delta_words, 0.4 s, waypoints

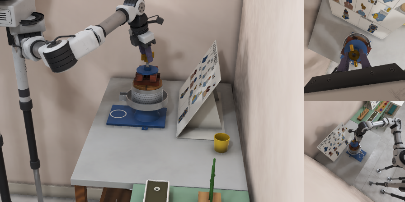R -8 684 1660, 22 96 17, 57 1 -82, 30. Base. Camera 961, 1 47 88, 100 -2 0

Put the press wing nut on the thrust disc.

R down 8 close 30 B500500500
